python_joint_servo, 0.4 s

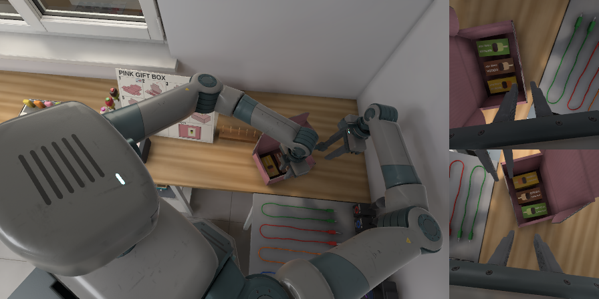R joints 68 36 -74 72 86 -87 -89, 681 -256 162, -13 21 -97, 85 52 0, 46. L joints 71 -5 -95 79 72 -83 50, 528 -161 117, -1 0 -100, -59 -81 1, 30. Torso joints 856. Base. Camera 107 -161 1056, 35 24 -90, 57 -82 0
right.servo_j([1.185, 0.632, -1.286, 1.254, 1.506, -1.510, -1.547])
right.gripper.move(0.046)
left.servo_j([1.234, -0.082, -1.661, 1.381, 1.253, -1.448, 0.865])
left.gripper.move(0.030)
torso.move(0.856)
base.move(0.000, 0.000, 0.000)

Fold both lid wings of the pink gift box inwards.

right.servo_j([1.185, 0.632, -1.286, 1.252, 1.506, -1.509, -1.548])
left.servo_j([1.184, -0.098, -1.690, 1.310, 1.210, -1.404, 0.855])
